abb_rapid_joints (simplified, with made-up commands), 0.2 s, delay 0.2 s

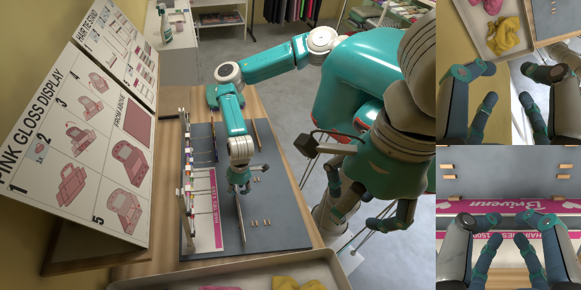R joints 57 46 -71 101 68 -81 50, 427 -197 115, 1 0 -100, 96 27 1, 24, tips 0 -19 123, 19 0 123, 0 18 123, -19 0 123. L joints 114 41 -75 62 -67 109 -40, 503 142 552, 0 0 -100, 0 -100 0, 42, tips 0 28 123, 28 0 123, 0 -28 123, -28 0 123. Torso joints 566. Base. Camera 750 185 861, -37 -58 -72, -82 57 -3
T_ROB_R: MoveAbsJ [56.6,45.5,-70.8,100.7,68.1,-80.9,50.1], v10, fine, tool0;
T_ROB_R: g_MoveTo 24.0;
T_ROB_R: Set_thumb [0.0,-18.9,123.3];
T_ROB_R: Set_index [18.9,0.0,123.4];
T_ROB_R: Set_middle [0.0,18.5,123.0];
T_ROB_R: Set_ring [-18.9,0.0,123.2];
T_ROB_L: MoveAbsJ [114.4,40.7,-75.3,62.0,-67.0,108.7,-40.1], v10, fine, tool0;
T_ROB_L: g_MoveTo 42.1;
T_ROB_L: Set_thumb [0.0,27.8,123.4];
T_ROB_L: Set_index [27.7,0.0,123.2];
T_ROB_L: Set_middle [0.0,-27.7,123.3];
T_ROB_L: Set_ring [-27.7,0.0,123.3];
Set_torso [565.8];
Set_base [0.0,0.0,0.0];

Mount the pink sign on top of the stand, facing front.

T_ROB_R: MoveAbsJ [54.7,44.0,-72.0,98.0,65.8,-78.7,49.1], v150, fine, tool0;
T_ROB_R: g_MoveTo 24.6;
T_ROB_R: Set_thumb [0.0,-19.0,123.2];
T_ROB_R: Set_index [19.0,0.0,123.3];
T_ROB_R: Set_middle [0.0,19.1,123.0];
T_ROB_R: Set_ring [-19.0,0.0,123.1];
T_ROB_L: g_MoveTo 42.0;
T_ROB_L: Set_index [28.5,0.0,123.3];
T_ROB_L: Set_middle [0.0,-28.5,123.3];
T_ROB_L: Set_ring [-28.5,0.0,123.3];
Set_base [-0.2,-0.1,0.0];
